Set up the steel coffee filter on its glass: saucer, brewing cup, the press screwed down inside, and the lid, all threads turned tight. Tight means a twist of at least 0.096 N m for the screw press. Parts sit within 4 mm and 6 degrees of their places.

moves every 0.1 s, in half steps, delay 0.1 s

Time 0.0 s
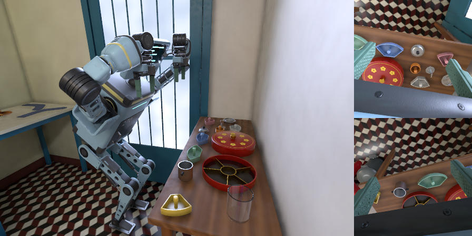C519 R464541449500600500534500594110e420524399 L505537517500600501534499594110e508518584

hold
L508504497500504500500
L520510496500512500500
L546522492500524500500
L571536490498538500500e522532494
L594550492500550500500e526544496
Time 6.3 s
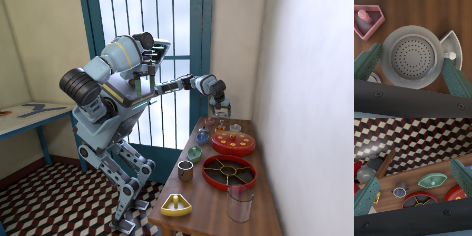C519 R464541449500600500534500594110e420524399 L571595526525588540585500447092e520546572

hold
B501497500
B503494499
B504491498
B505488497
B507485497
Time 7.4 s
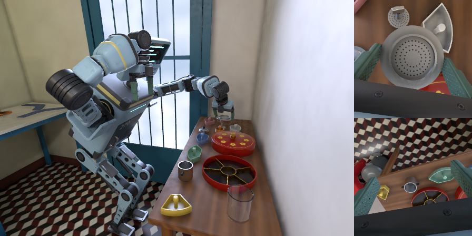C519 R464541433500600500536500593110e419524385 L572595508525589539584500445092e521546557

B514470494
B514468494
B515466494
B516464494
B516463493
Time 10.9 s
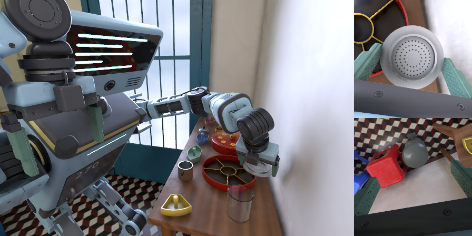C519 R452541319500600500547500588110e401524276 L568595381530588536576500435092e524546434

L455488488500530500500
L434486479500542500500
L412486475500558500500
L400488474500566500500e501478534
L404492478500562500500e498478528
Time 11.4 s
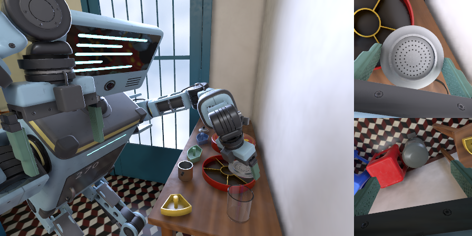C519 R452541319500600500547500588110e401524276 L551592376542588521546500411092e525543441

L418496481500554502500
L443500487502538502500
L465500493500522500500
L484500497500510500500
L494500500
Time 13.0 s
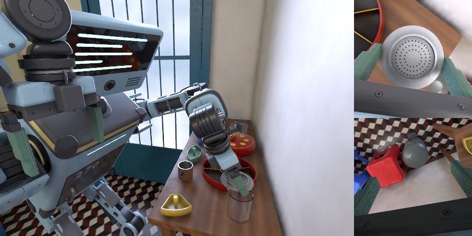C519 R452541319500600500547500588110e401524276 L544592361546589505510500400092e523542434

L507512491
L502522498
L500526500
L500528502
L500526500
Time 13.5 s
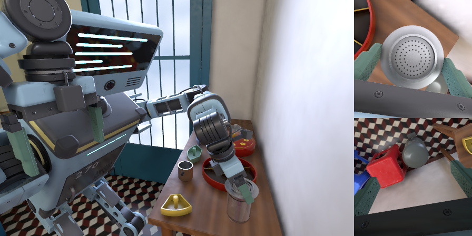C519 R452541319500600500547500588110e401524276 L546595357546589504509500400092e523544432

L500520500
L500512500
hold
hold
hold
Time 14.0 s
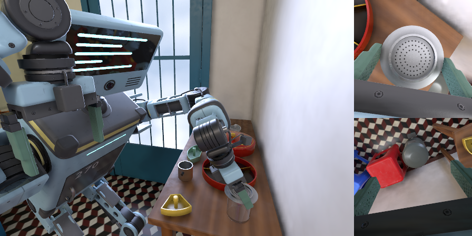C519 R451541319500600500547500588110e401524276 L546600357546589504510499400092e523546432

L500504500500500500518
hold
hold
hold
L500492500
L500484500
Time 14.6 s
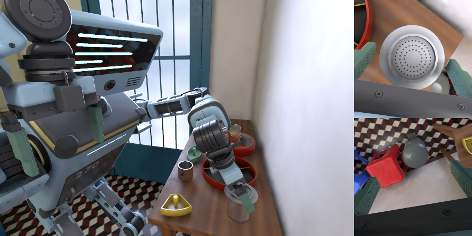C519 R452541319500600500547500588110e401524276 L546600357546589504510499400110e523546432

L498468502500498502500
L494450504
L483446515501492508500e493470509
L469454535499482516500e497474518
L447476559496472526485e508486544
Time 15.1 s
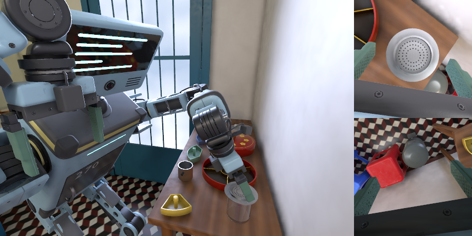C519 R452541319500600500547500588110e401524276 L544591359544590505512500401110e522542433

L426502578491462533500e517502567
L415522593489456535500e523518586
L412532599487454535500e522528601
L412538603486454529500e515528609
L414540603488456523500e507530612
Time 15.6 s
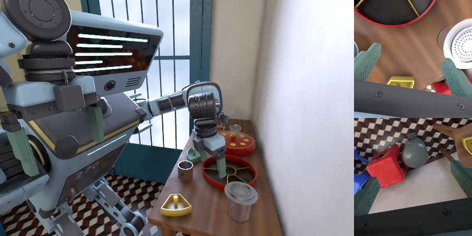C519 R452541319500600500547500588110e401524276 L526591379515599507545499411095e526543452

L423540591489464519500e500530600
L440540573493472513500e496528581
L458538552497480508500e497524556
L478528528498488504500e497512532
L491518513e497504512
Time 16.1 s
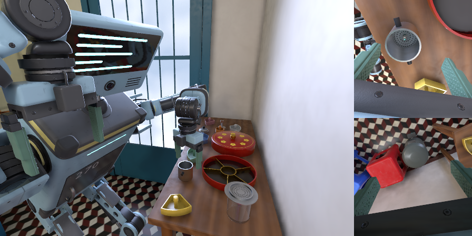C519 R451541320500600500547500588110e401524276 L508601401501600501570500428095e527550475

L496508504e500506502
L498500500500500502500e502506502
hold
hold
hold
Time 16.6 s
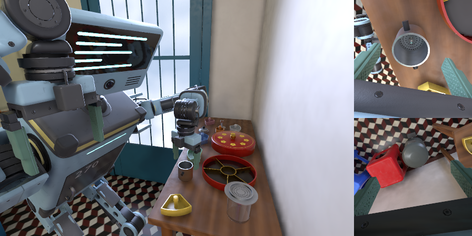C519 R452541320501600500547500588110e401524276 L507603402499600500571501430095e526551477

L502500500
hold
L502500500
L502500500
hold
hold
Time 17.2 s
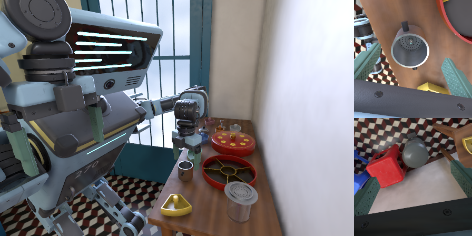C519 R452541319500600500547500588110e401524276 L507603402499600500571501430095e526551477

L498500502
L498502504
L498512506500500498500
L498522506
L498530504
L498532500
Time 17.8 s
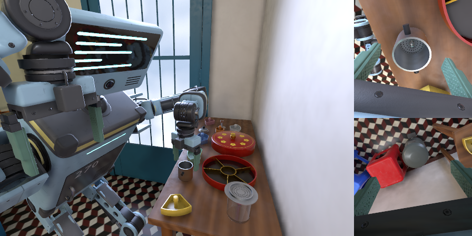C519 R452541319500600500547500588110e401524276 L507606404500600500571500430095e526553478

L498528500
L500520500
hold
hold
hold
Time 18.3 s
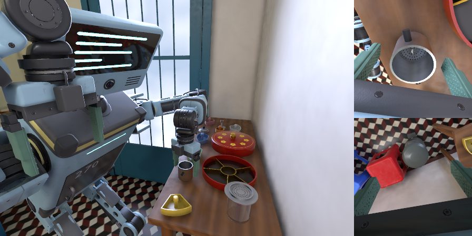C519 R452541319500600500547500588110e401524276 L507612404500600500571500430095e527556478

hold
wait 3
L498500500500500500460
L498500500500500500460
L500500500498500500460
L500500500500500500460
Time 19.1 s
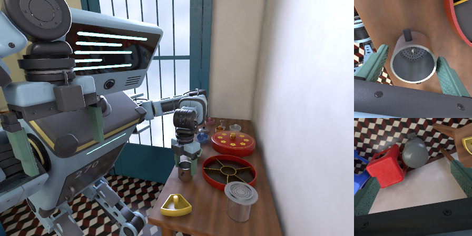C519 R452541319500600500547500588110e401524276 L506612404500600500571500430074e527556478

L500500500500500500460
L500500500500500500490
L500496500500500500490
Re500500502 L500486500500500500490e498486500
L502468498
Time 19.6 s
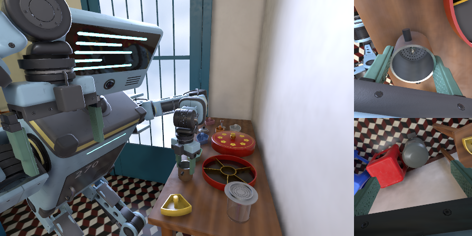C519 R452541319500600500547500588110e401524276 L506611404500600500571500430059e527556478

L502450496500502500500
L509438487500506500500
L522434474500512500500
L539438459500518500500
L553448441500524500500e504476446
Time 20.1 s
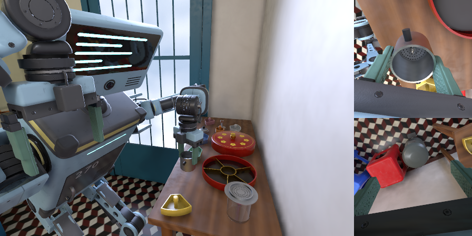C519 R451541320500600500547500588110e401524276 L510597400500600500567500425059e526549476

L562460429500528500500e505482435
L566466424500532498500e504488427
L568470422500534498500e502492424
L570476422498536498500e498490420
L568480422498536498500
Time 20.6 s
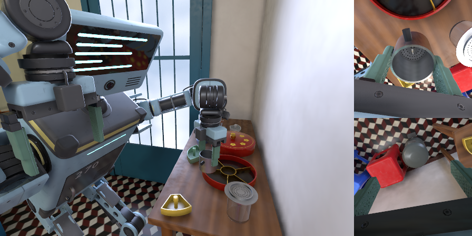C519 R451541319500600500547500588110e401524276 L527587380499600500543501410059e527545458

L566482422498536498500
L560488429500536498500
L553494438500532498500
L540498453500524498500
L526498470500514498500
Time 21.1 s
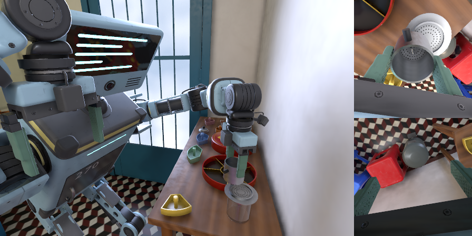C519 R452541319500600500547500588110e401524276 L542583362499600500513500401059e524545436

L515500485498508498500
hold
hold
hold
hold
L502500498
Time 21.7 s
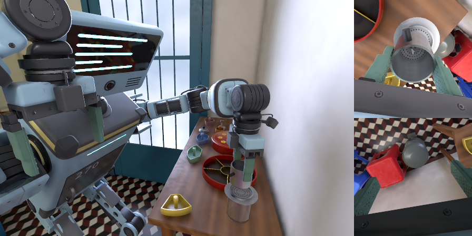C519 R452541319500600500547500588110e401524276 L545583359500600499508499400059e523545431

L504500494502500500500
L503504492
L501508492502500498500
L502516496
L502522496e500502502
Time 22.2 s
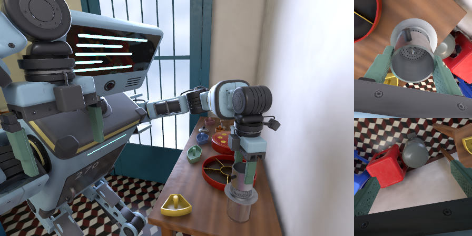C519 R452541319500600500547500588110e401524276 L546584357501600501508501400059e522546429

L502524498e502504502
L500520500
L500516500
L500510500
hold
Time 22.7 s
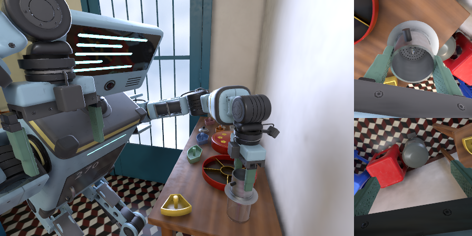C519 R452541319500600500547500588110e401524276 L546589357501600501508501400059e523547429

hold
L500506500498500502526
hold
hold
L500498498500500500500
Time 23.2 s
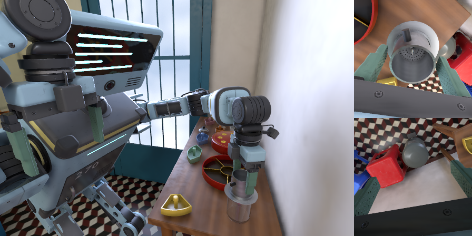C519 R451541319500600500547500588110e401524276 L546590357501600500508500400076e523548430

hold
hold
R502508498500504502475 L500496500
R506520496502510506500 L500486500
R517542493509524513500e517526489 L500468500
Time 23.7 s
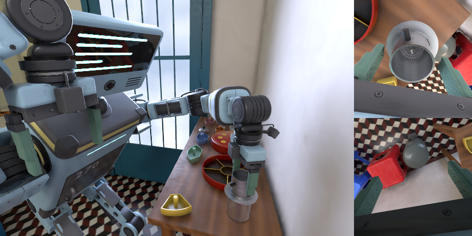C519 R452542319499600500549500587094e401524276 L546589357501600500508500400085e523548429

R531568489516540521500e531546481 L500448502
R552588494524554528500e537554481 L507440511500498500500
R571596504535566531500e541552487 L514442527498494500500
R586594519541572531500e543552490 L526458554498488502460
R601586532546572526500e544556492 L541480581500480502460
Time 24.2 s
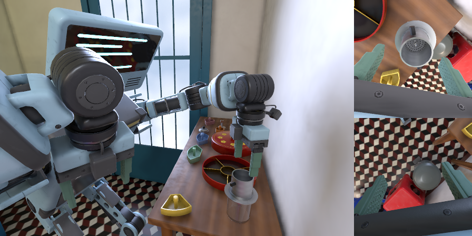C519 R462560318484596522579499562085e409535273 L547577360501600500510500401085e521542430

R614572543552572520500e544562494 L550502600500474502460
R624562550555572514500e540562497 L553514614500470502466
R631552556557570505500e534562497 L550518620500464502500
R635542559556568497500e526566498 L546520623498460502500
R637536559555566489500e524570500 L544522625498458502500
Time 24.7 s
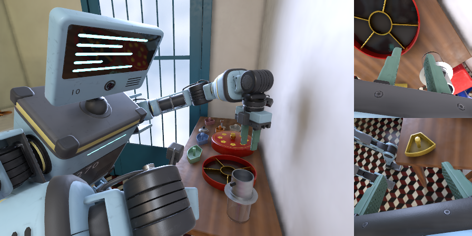C519 R493579329499570571600501501085e420551271 L560577386499600499535500406036e526543453

R639530559553566484500 L542524627500454502500
R633520555548562478500 L536520625500452502500
R618518549542556477500 L532522628500448502500e484520594
R595510536532544479500 L530520628500444500500e477514590
R562504525519530482500 L526520628500442500500e473514584
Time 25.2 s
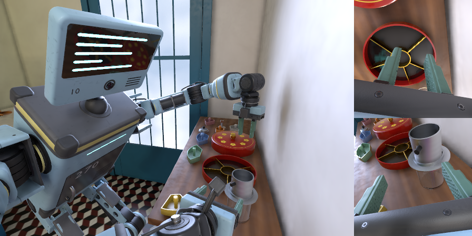C519 R528588343550530581585501447085e428570274 L570583420499600498571499430036e525549480

R533500513509516489500 L520522629500440502500e470522581
R514494505504506494500 L519520631500438502500e468520575
R504494502 L517520631500434500500e464516571
L513524631500432500500
L509520632502430500500
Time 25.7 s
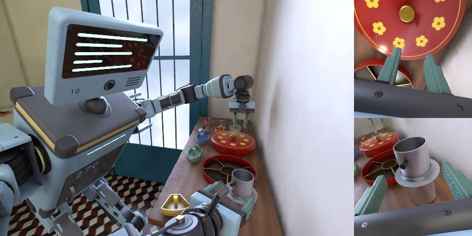C519 R537588347563518575576500436085e431577276 L576588455500600497598500480036e517553501

L507520632502428500500
L503522632500426500500
L501520632500424502500
L499520633500420502500
L496522629502420502500
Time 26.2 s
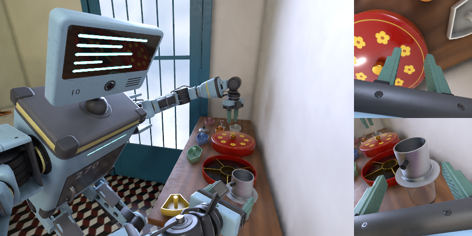C519 R537588347563518575576500436085e431577276 L577594494501600498585500553036e507559516

L493522631502420502500
L490524627500420502500
L489526613500428500500
L491528591502442500500
L493524563502458500500
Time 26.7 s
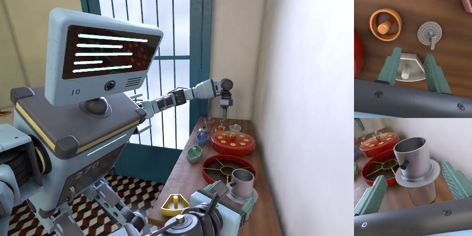C519 R537588347563518575576500436085e431577276 L575601527501600500530500595036e500563522

L497520534500476500500
L499512514500490500500
hold
L500502500
hold
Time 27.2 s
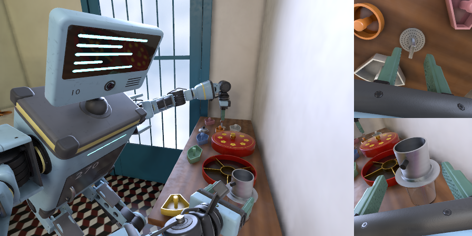C519 R537588347563518575576500436085e431577276 L575604534501600500514500599036e499564523

hold
hold
L500504498
L498510498
L498516498500500502500
L498520498
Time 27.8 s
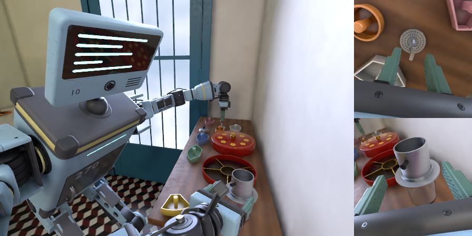C519 R537588347563518575576500436085e431577276 L574606533501600500515500599036e499564523

L498518498
L498514500
L500508500
hold
hold
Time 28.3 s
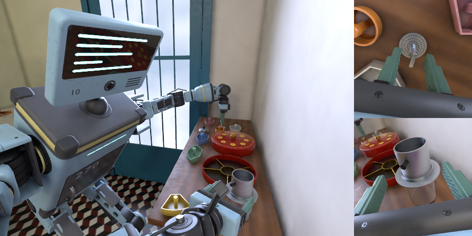C519 R537588347563518575576500436085e431577276 L574610533500600500515500599036e498565524

L500500500
L500500500500500500464
hold
hold
hold
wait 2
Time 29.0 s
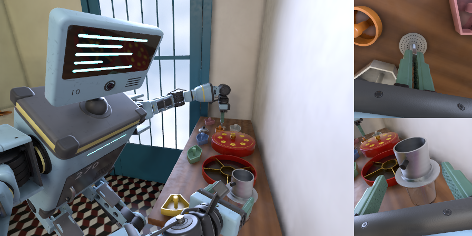C519 R537588347563518575576500436085e431577276 L574610533500600500515500599005e498565524

L500498500
L500490500
L500478500
L502458496498500500500
L503442490498498500500
L512438471500490500500
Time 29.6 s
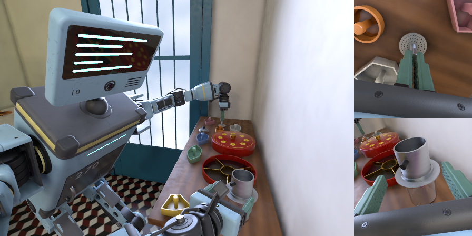C519 R537588347563518575576500436085e431577276 L574605533500600500514500599005e499564523

L520446446500480500500
L527464414500470502500
L529482389500462502500
L524490372500458500500
L517490366498458500500e524490470
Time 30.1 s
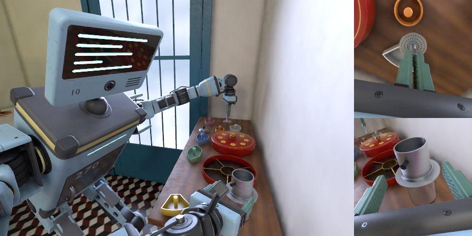C519 R537588347563518575576500436085e431577276 L579593515500600500493500600005e506561516

L509488365498460500500e525486468
L501486363498462500500
L493486364498464500500
L487484365498464500500
L481482365498466502500
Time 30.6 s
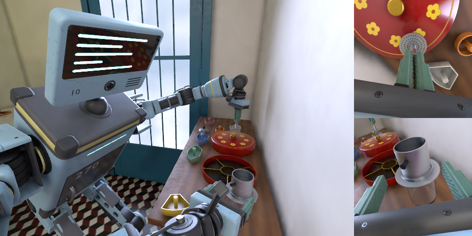C519 R537588347563518575576500436085e431577276 L581590479500600500458500591005e513558508

L479480365498468502500e530482447
L475480368500470500500e531478441
L471478368500470500500e529480437
L467478368498472500500e529480431
L465476368498472500500
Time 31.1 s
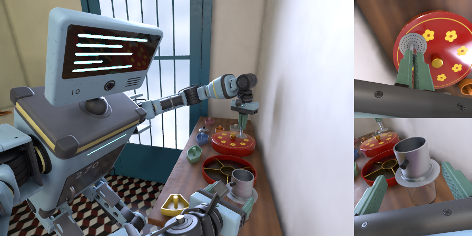C519 R537588347563518575576500436085e431577276 L575585443500600500434500575005e521554493

L461476371500472500500e520474424
L461474371500474500500e513460419
L459476371498476500500e511464413
L458476373498476500500e508472405
L456476373500476500500e502476400
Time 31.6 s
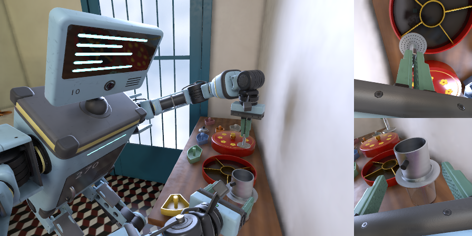C519 R537588347563518575576500436085e431577276 L565579408500600500418500557005e526546471

L454474373500476500500e495476392
L452474373498478500500e487476391
L452474377498478500500e477474391
L455476389500480500500
L460480407500484500500
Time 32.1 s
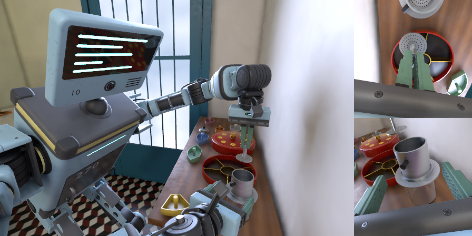C519 R537588347563518575576500436085e431577276 L554573378500600500408500540005e524539442

L473486434498490500500
L485492461498494500500
L495496482
hold
hold
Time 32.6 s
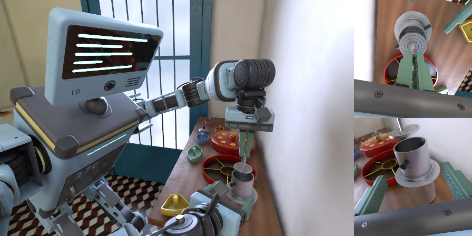C519 R537588347563518575576500436085e431577276 L546569359500600500404500529005e518537427

hold
R504502504 L500504498500498500500
R509502509 L500508496502496500500
R517504517 L502516496
R524506524 L502524496500498500500
R529510532 L502532498500498500500
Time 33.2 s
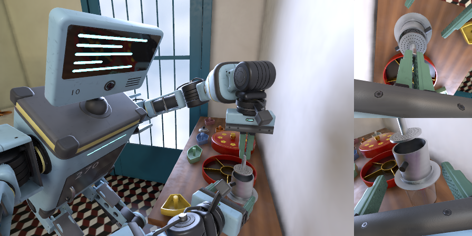C519 R538588348563518575576500436085e434577278 L546570358500600500404500528005e518538426

R529510534 L502538500
R527508530 L500540500
R522506526 L500540500
R516504519 L500536500e509514507
R509502511 L500532500e506508505
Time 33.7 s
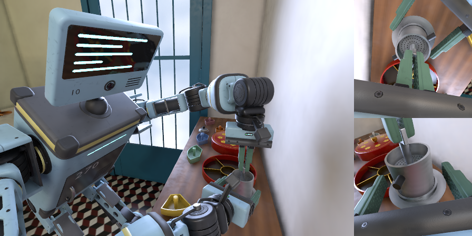C519 R546591357563518575576500436085e441579284 L546580357500600500404500527005e521543428

L500522500
L500514500
R500500500
hold
hold
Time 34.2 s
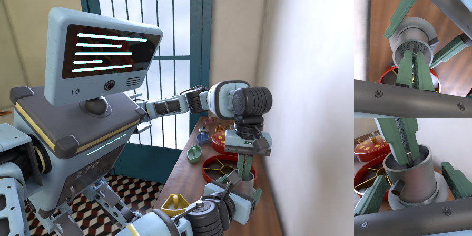C519 R547591358563518575576500436085e443579285 L546585358500600501404500527005e522545429

R500500500502500500460 L500504500500510500500
R500500500502500500460 L500504500500524500500
R500500500500500500460 L500504500500540500500
R500500500500500500460 L500504500500556500500
R500500502500500500490 L502504500498582500500
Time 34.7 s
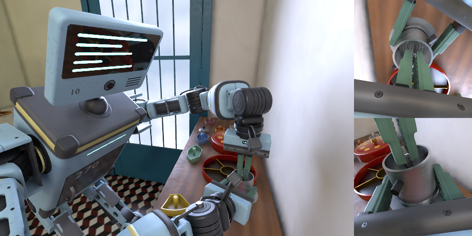C519 R547591358564518575576500435059e443579285 L546585358500600501412500547005e522545429

R500500502500500500490 L502504500500602500500e502506500
R500500502500500500490 L502504498500612500500
L502504498500616500500
L502504498498616500500e502504502
L500504500498614498500
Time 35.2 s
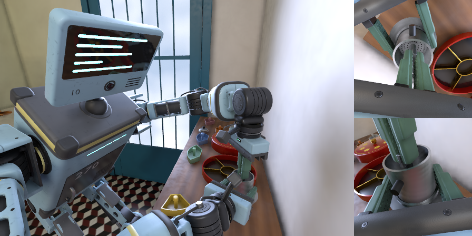C519 R547591358564517575576501435059e443579285 L546585358500600500487500599005e522547428

L500504498500614498500
L502504498500616500500e500504498
L502504498500616500500
L502504498500614498500
L500504498500614498500
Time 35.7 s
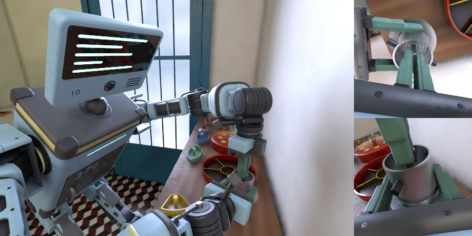C519 R547591358564518575576501435059e443579285 L546585358500600500572500569005e522548429

L500504498500616498500e500500502
L500504498500616500500
L500504498500606500500
R500500502
L500504498500504500522
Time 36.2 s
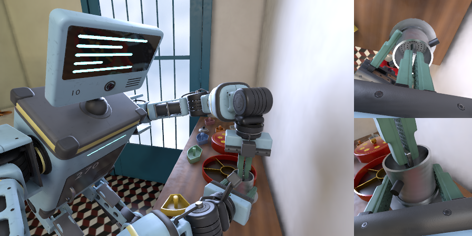C519 R547591358564517575576501435059e443579285 L546585358499600500595501469005e523549428

L500502498500476500500
L500502498500464500500
L500498500498436500500
L500500500498406500500e500492506
L502500500500390500500
